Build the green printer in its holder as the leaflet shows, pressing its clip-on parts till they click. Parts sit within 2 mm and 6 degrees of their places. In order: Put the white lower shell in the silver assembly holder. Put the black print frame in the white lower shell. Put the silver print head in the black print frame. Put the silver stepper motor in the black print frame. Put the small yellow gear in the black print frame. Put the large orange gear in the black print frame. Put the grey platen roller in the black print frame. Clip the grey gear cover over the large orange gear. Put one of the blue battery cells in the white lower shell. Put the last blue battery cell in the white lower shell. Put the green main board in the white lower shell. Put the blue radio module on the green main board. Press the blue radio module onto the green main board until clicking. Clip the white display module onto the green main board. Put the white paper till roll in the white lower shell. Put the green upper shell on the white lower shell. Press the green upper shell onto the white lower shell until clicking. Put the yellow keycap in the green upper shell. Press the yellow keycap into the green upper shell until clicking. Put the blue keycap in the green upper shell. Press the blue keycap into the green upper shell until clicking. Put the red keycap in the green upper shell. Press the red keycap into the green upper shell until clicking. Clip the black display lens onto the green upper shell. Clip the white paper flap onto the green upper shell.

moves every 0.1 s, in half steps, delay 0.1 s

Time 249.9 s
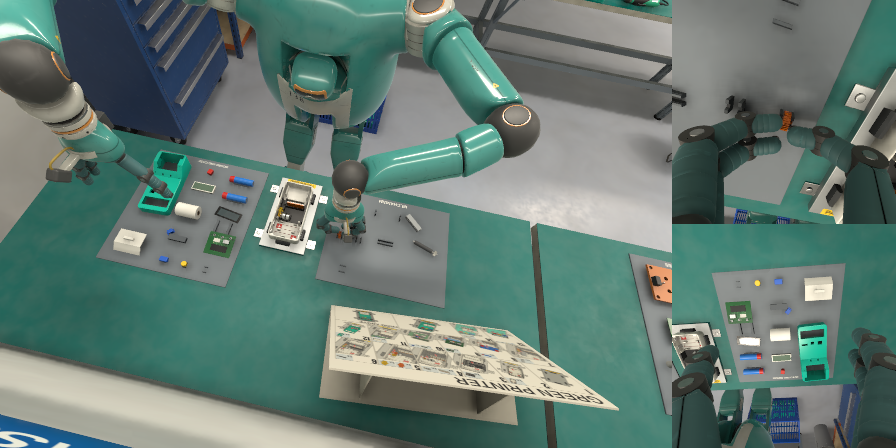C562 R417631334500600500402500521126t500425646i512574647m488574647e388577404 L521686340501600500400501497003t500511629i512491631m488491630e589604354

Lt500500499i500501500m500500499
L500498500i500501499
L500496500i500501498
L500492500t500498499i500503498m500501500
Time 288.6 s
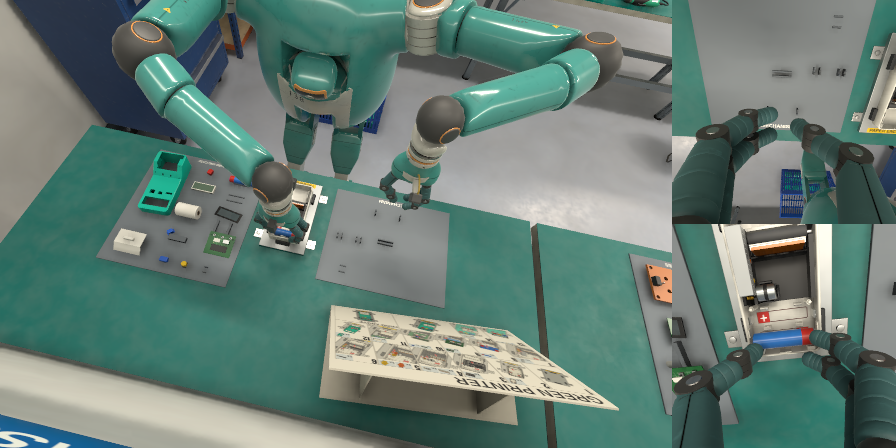C562 R485678334499600506596502474042t500470645i512532647m488526645e430594375 L551648343500600500402500519012t500515646i512486647m488486647e618584375

Ri500501500m500509501
Rm500509501
R502502500500500500500m500509501
hold
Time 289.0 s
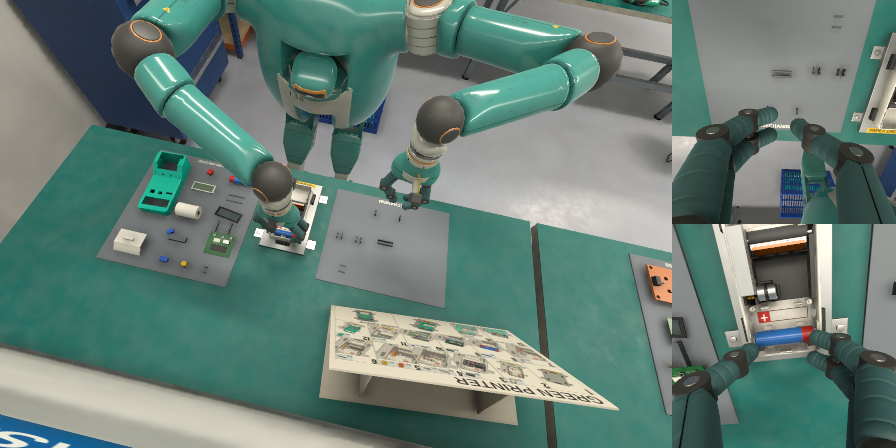C562 R485678334500600506596502474049t500466646i512533647m488531646e430594375 L551648343500600500402500519012t500515646i512486647m488486647e618584375

R500498500
R500494500m500506502
R500488500m500504501
R500480500m500498500
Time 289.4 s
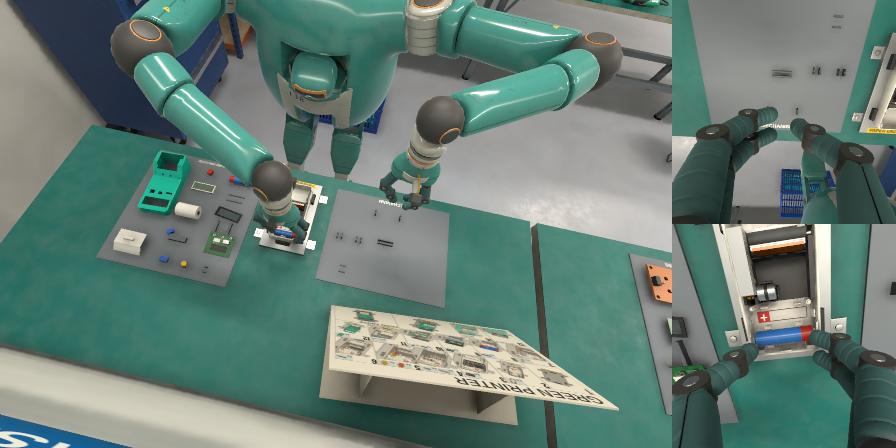C562 R485677334500600506596502474052t500466646i512533646m488538647e430594375 L551648343500600500402500519012t500515646i512486647m488486647e618584375

R500474500m500495499
R500474500
R500484502
hold
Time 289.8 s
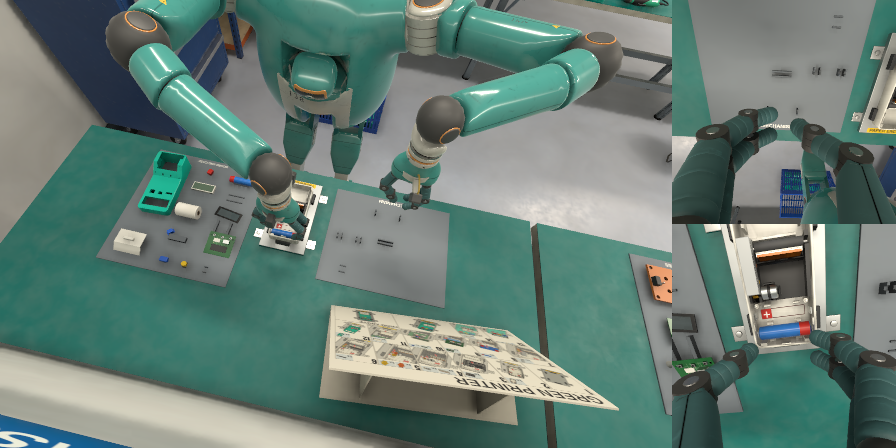C562 R485672335500600506596502474050t500466646i512533646m488534647e429591375 L551648343500600500402500519012t500515646i512486647m488486647e618584375

hold
hold
R490500510500472498500t500497500i500504500m500503500
R478500523499442496500
R473500530497430495500
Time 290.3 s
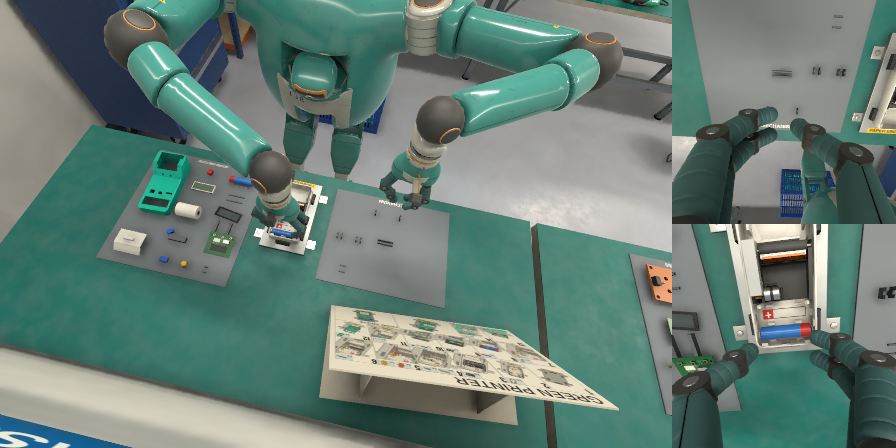C562 R485672336499600506598502482051t500465646i512533646m488534646e428590376 L551648343500600500402500519012t500515646i512486647m488486647e618584375

R474500532497428495500
R474500532499428496500
R475500530499428496500
R475500530499428496500t500499500e468492515
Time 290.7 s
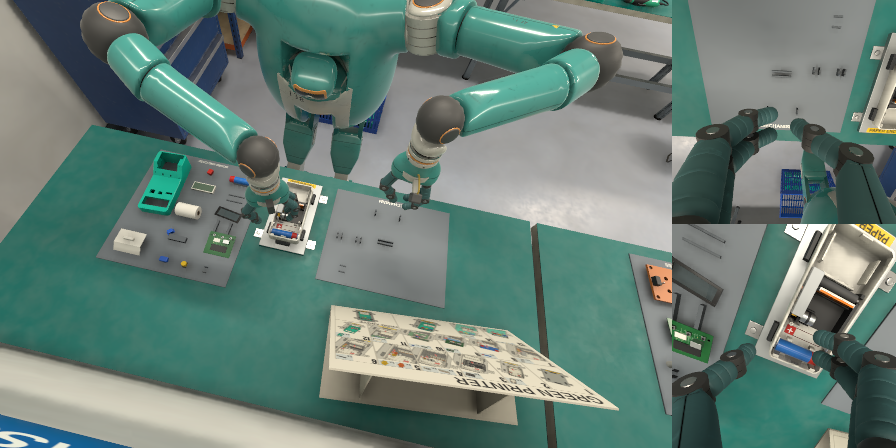C562 R479672342500600505593498536056t500463646i512536646m488536646e418590379 L551648343500600500402500519012t500515646i512486647m488486647e618584375

R476500531500428498500e470494514
R476500531498428498500e465496517
R474502532497428496500
R474502532499428496500
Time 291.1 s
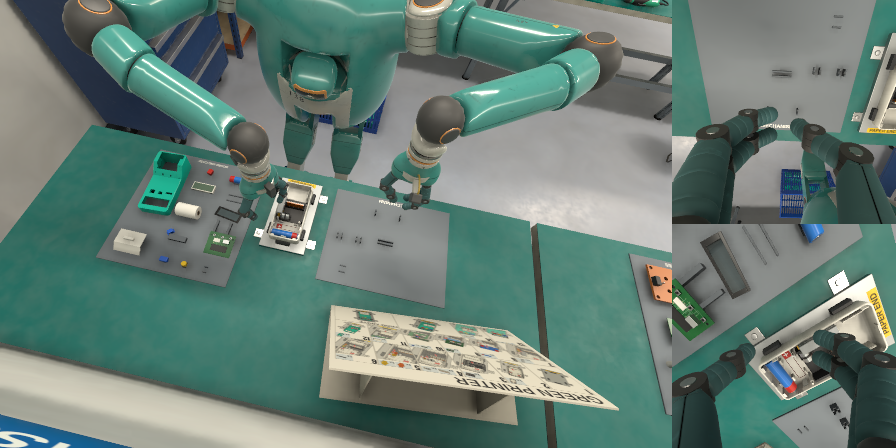C562 R473672349500600503560497580057t500463646i512536646m488536646e411589382 L551648343500600500402500519012t500515646i512486647m488486647e618584375

R476504531500428498500
R475504530498428498500
R475506530498428498500
R476506531500428498500
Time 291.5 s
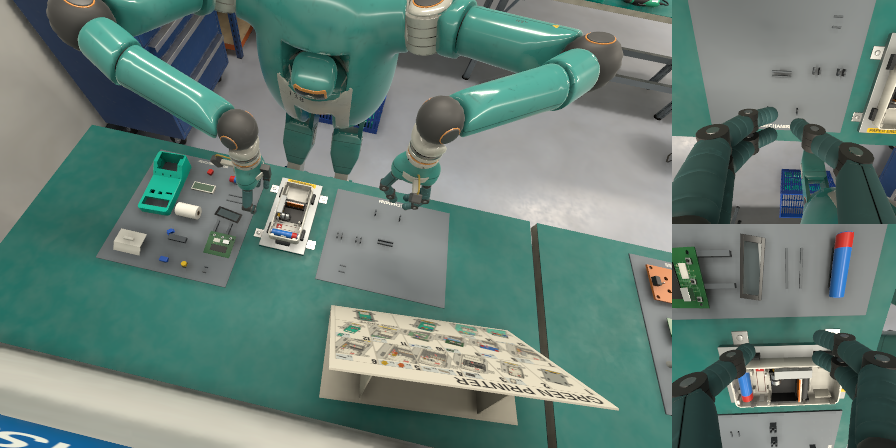C562 R468673356500600502509498600057t500462646i512536646m488536646e403590387 L551648343500600500402500519012t500515646i512486647m488486647e618584375

R475506530500428498500e473496520
R475508530498428498500
R475508530498426498500
R476510531498426500500
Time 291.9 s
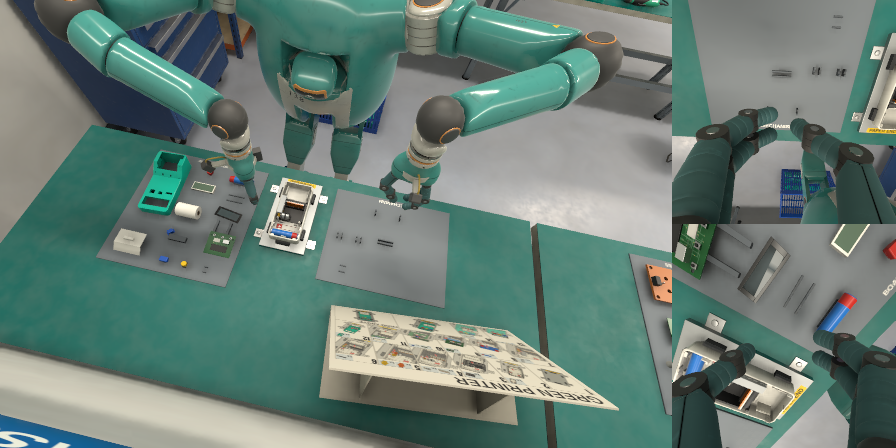C562 R462674363501600501455499589057t500462646i512536646m488536646e397590391 L551648343500600500402500519012t500515646i512486647m488486647e618584375

R476510531498428500500
R476510531498428500500e476498521
R475510530500428498500e478496523
R477508527500432500500
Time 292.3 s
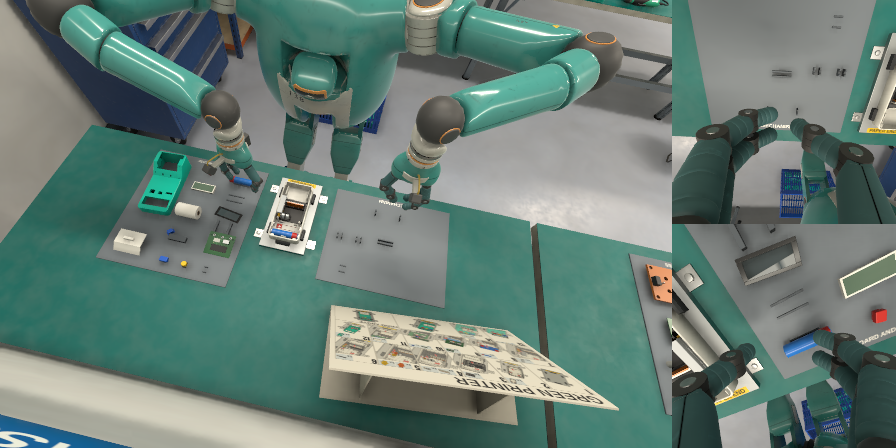C562 R457676370500600500415500552057t500462646i512536646m488536646e391590396 L551648343500600500402500519012t500515646i512486647m488486647e618584375

R480508524498440500500
R489508515500464500500
hold
hold
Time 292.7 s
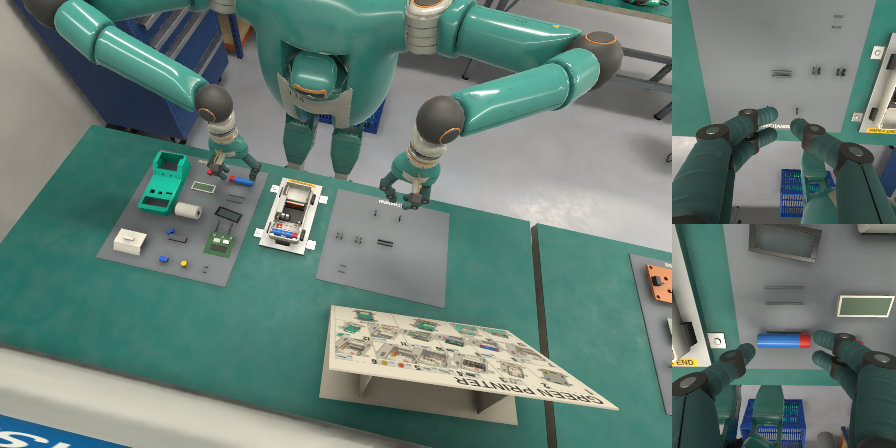C562 R452678375500600500401501513057t500462646i512536646m488536646e387591400 L551648343500600500402500519012t500515646i512486647m488486647e618584375

R500500500500500500500
hold
R500502500
R500512500
R500522500498502500500
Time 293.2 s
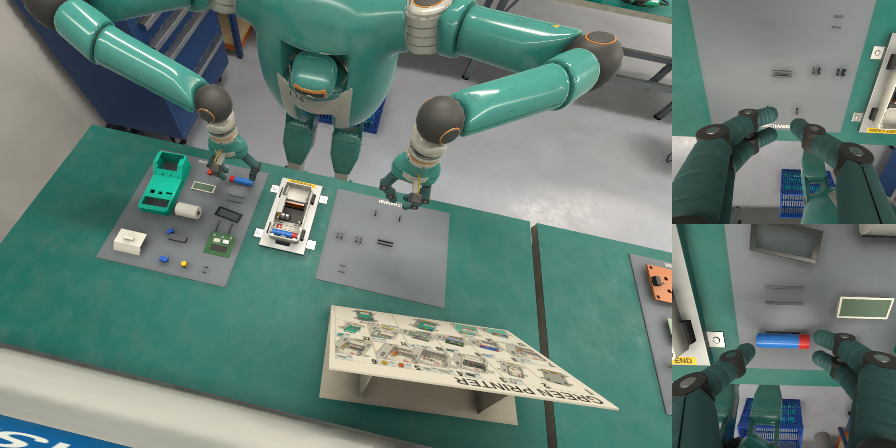C562 R452678375501600500401501512057t500462646i512536646m488536646e387591400 L551648343500600500402500519012t500515646i512486647m488486647e618584375

R500524500
R500518502t500504500i500496500m500496500
R500510500t500512500i500488500m500488500
Rt500505500i500488500
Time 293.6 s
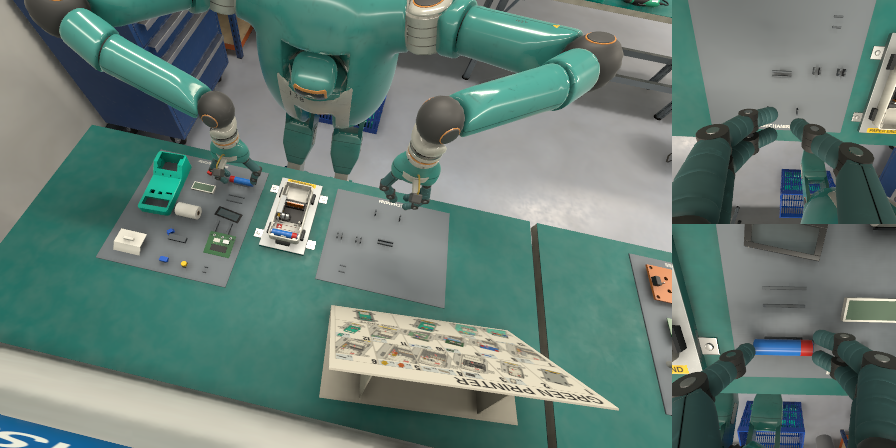C562 R452683375500600499401500513056t500463646i512536646m488536646e387593399 L551648343500600500402500519012t500515646i512486647m488486647e618584375

Rt500502499i500501500m500499500
Rt500508498i500497499m500492499
R500502500t500509498i500497499m500492499
R500498500t500510499i500494499m500491499
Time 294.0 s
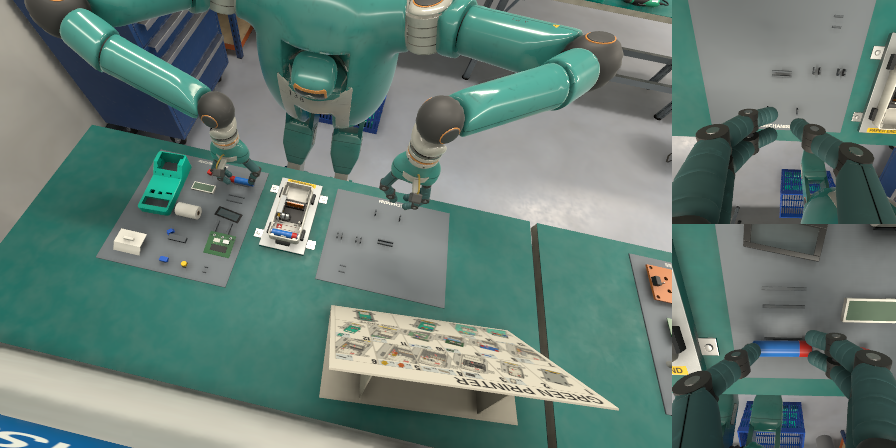C562 R452683374500600499401500513045t500468645i512529646m488532647e387594399 L551648343500600500402500519012t500515646i512486647m488486647e618584375

R498494500t500510498
R498490500
R500484500m500490498
R502480500
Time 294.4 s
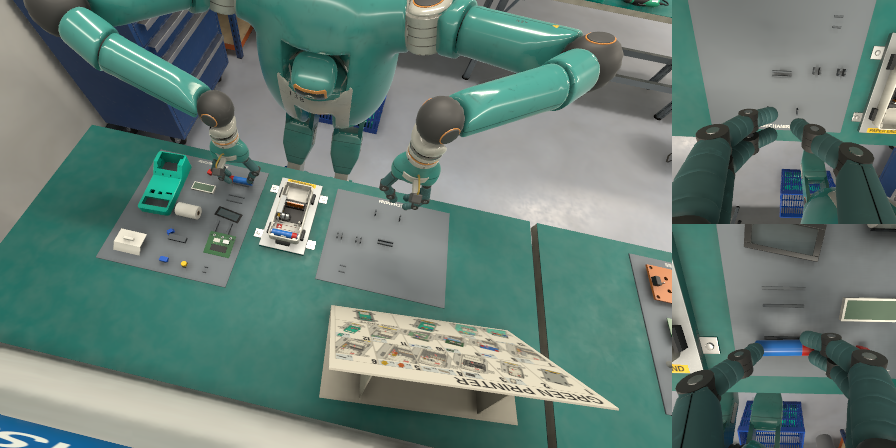C562 R452682375500600499401500513040t500471645i512523646m488533648e387593399 L551648343500600500402500519012t500515646i512486647m488486647e618584375

R502478500
R500480502
hold
R500496500
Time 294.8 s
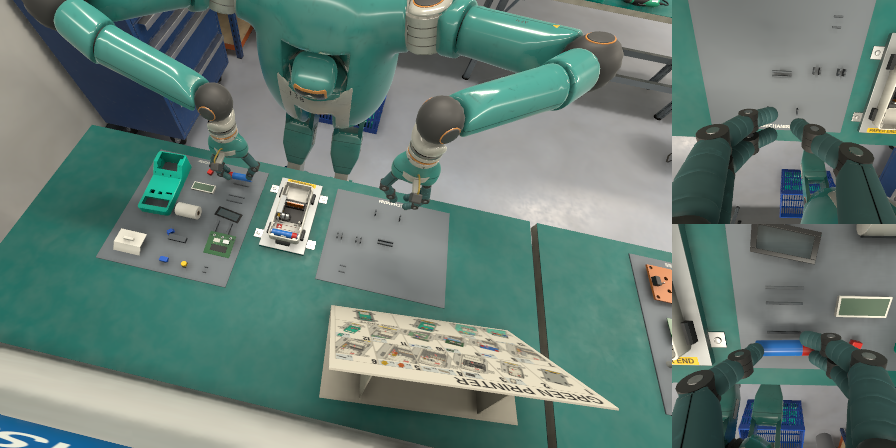C562 R453677375500600499401500513040t500471645i512523646m488533648e387590400 L551648343500600500402500519012t500515646i512486647m488486647e618584375

hold
hold
R514494487e514492487
R531488471496500501500e529490472
R546484456494500501500e543490461
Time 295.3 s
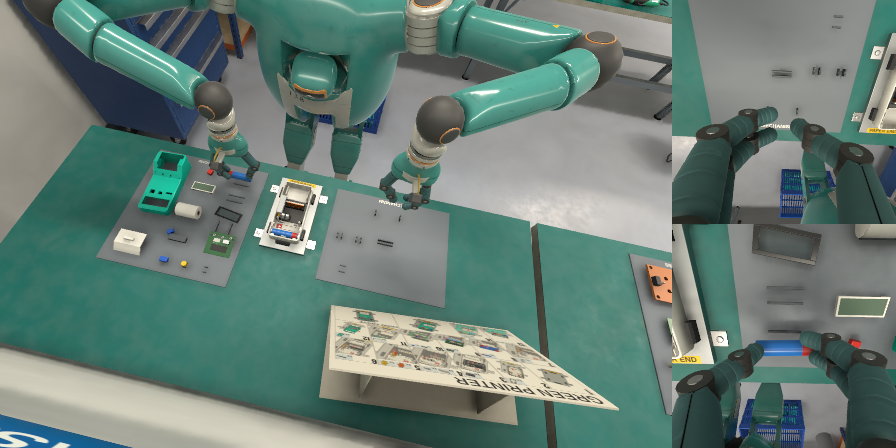C562 R454676374500600499401501513040t500471645i512523646m488533648e388589399 L551648343500600500402500519012t500515646i512486647m488486647e618584375

R558480445494502501500e552496455
R570478433492502502500e567496448
R577482425490502502500
R579488425490502502500
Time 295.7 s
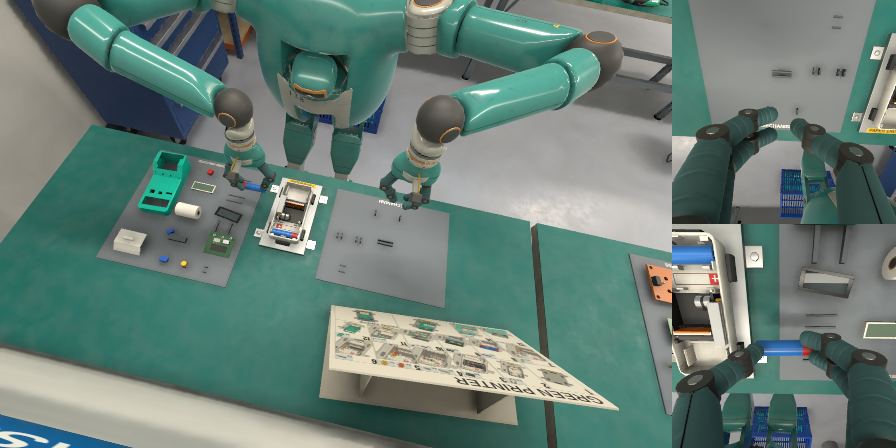C562 R466672362499600494401500513040t500471645i512523646m488533648e400588389 L551648343500600500402500519012t500515646i512486647m488486647e618584375

R575492428492502502500
R563500438494502501500
R551504451492502502500
R534514467
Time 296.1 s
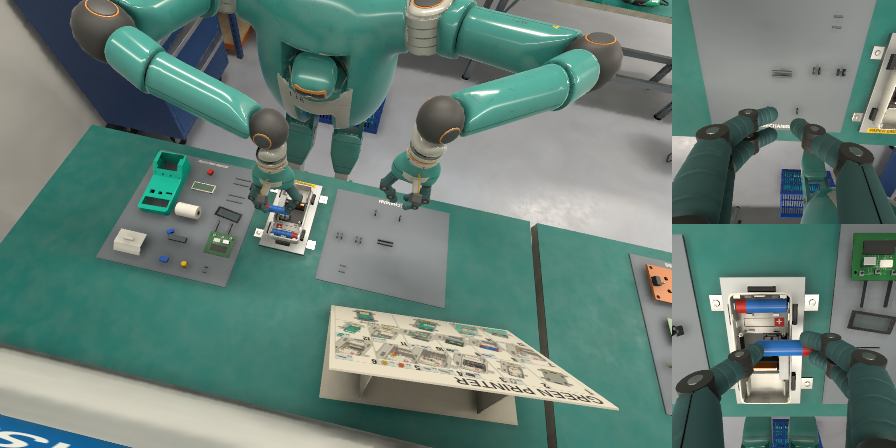C562 R482670346497599489401499515040t500471645i512523646m488533648e417590379 L551648343500600500402500519012t500515646i512486647m488486647e618584375

R517520482
R505514493
R502504498498500498500
hold
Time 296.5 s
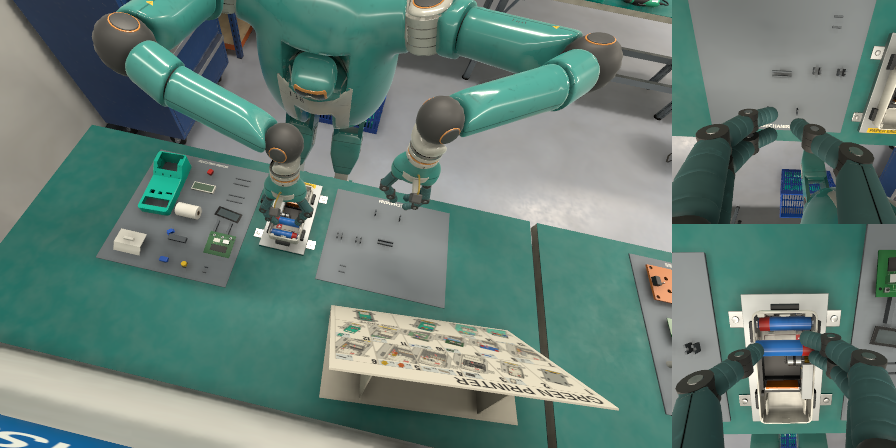C562 R487673341496599487401499516040t500471645i512523646m488533648e423593377 L551648343500600500402500519012t500515646i512486647m488486647e618584375

hold
R498502502
R496504503500500502500
R496504503
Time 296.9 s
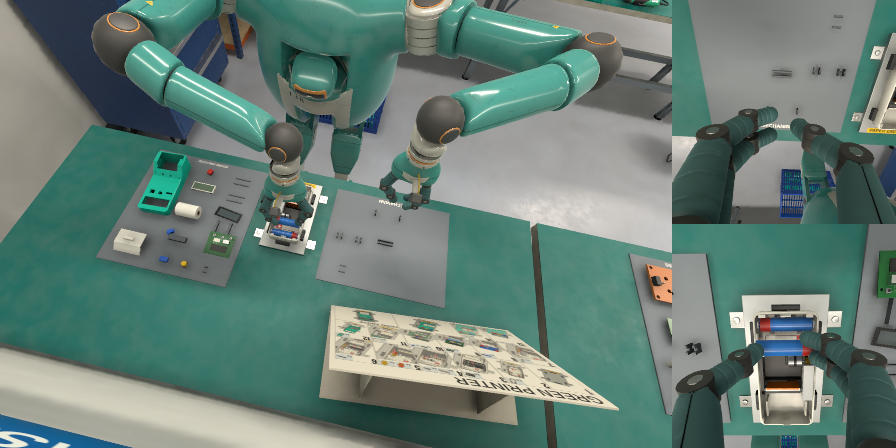C562 R487674341497599486401499516040t500471645i512523646m488533648e422593377 L551648343500600500402500519012t500515646i512486647m488486647e618584375

R500506500
R500512500
R500516500
R500516500
